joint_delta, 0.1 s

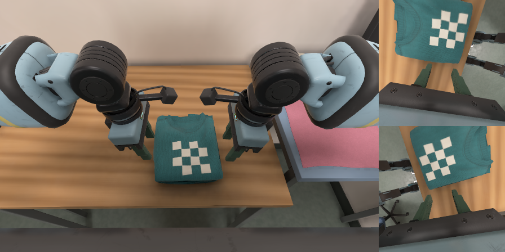R joints 107 37 -82 123 86 -87 -5, 400 -95 134, 0 16 -99, 100 0 0, 49. L joints 105 37 -80 122 86 -89 -7, 404 99 133, 0 -14 -99, -100 0 0, 49. Torso joints 416. Base. Head 0 54. Camera 182 0 513, 59 0 -81, 0 -100 0

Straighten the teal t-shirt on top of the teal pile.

R501507500500502495493500 L502507502498504496491500 E500500
